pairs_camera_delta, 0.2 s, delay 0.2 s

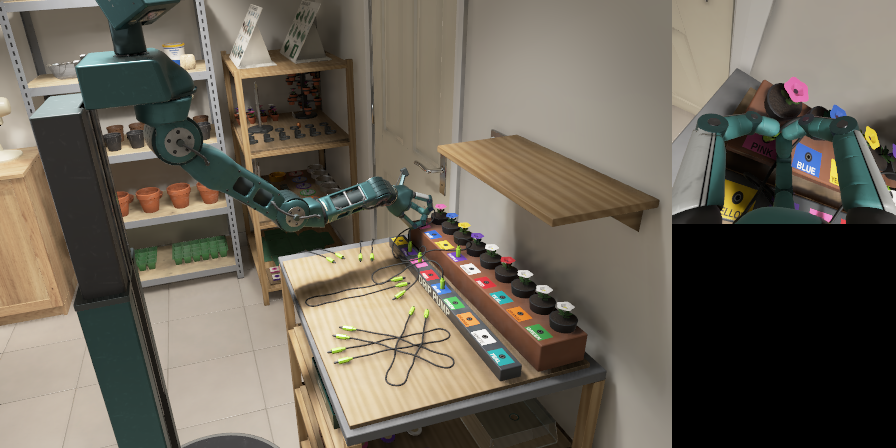R 278 -27 1644, 82 38 43, 30 35 -89, 4, tips 0 -15 136, 6 3 135, -9 5 135. Base. Camera 808, -5 -90 -43

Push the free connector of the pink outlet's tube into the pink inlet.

position x=-1 y=-1 z=-1 rotation rx=+0.0 ry=-0.1 rz=+0.1 grip=+27 thumb thumb_x=+0 thumb_y=-7 thumb_z=+1 index index_x=+19 index_y=+10 index_z=+1 middle middle_x=-10 middle_y=+5 middle_z=+1 | base forward=+0 left=+0 turn_left=+0.0
